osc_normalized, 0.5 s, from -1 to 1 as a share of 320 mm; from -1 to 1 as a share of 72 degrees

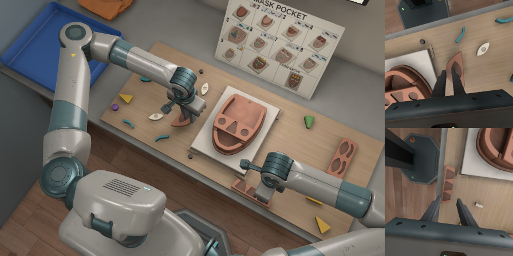R 375 -201 91, -1 0 -100, 100 -1 -1, 50. L 492 159 70, 0 0 -100, 9 100 0, 17. Base. Camera 66 -211 1264, 30 26 -92, 51 -86 -8

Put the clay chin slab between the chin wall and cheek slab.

[0.000, 0.000, 0.000, 0.000, 0.000, 0.000, 0.21, -0.065, -0.237, 0.177, 0.000, 0.000, -0.555, 0.84, 0.000, 0.000, 0.000]
